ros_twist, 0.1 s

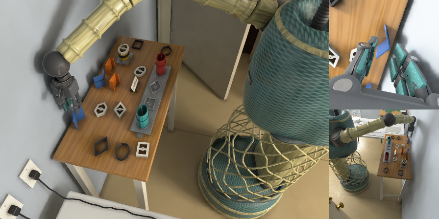R 912 85 968, 4 -1 -100, 97 -24 4, 34. Base. Camera 539 725 1811, 0 -60 -80, -100 -1 1

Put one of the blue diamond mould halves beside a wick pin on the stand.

twist: {linear: {x: 0.008, y: -0.003, z: 0.000}, angular: {x: 0.00, y: -0.02, z: -0.06}}
gripper: {position: 0.034}
cmd_vel: {linear: {x: 0.000, y: 0.000}, angular: {z: 0.00}}
